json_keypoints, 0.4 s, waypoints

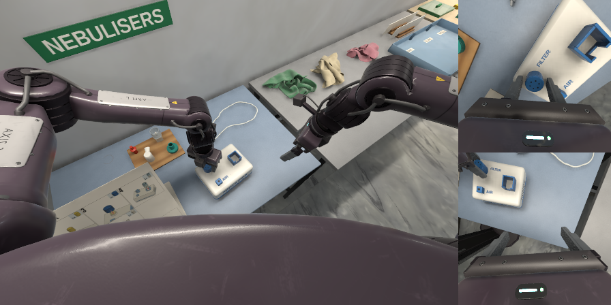R 413 -215 1041, 16 22 -96, 80 -60 0, 110. L 408 78 894, -3 1 -100, -40 -92 0, 49. Base. Camera 121 -3 1526, 48 -1 -88, -2 -100 0
{"right": {"points": [393.7, -241.0, 1156.0, 361.6, -175.7, 1040.5, 465.2, -254.1, 1040.5]}, "left": {"points": [411.3, 76.1, 1013.9, 394.2, 45.9, 893.9, 421.7, 109.5, 893.9]}, "base": [0.0, 0.0, 0.000]}

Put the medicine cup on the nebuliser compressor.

{"right": {"points": [394.2, -240.9, 1155.7, 362.0, -175.6, 1040.3, 465.7, -254.1, 1040.2]}, "left": {"points": [432.7, 104.4, 1049.8, 413.0, 69.3, 929.8, 445.6, 142.8, 929.9]}, "base": [0.0, -0.1, 0.000]}
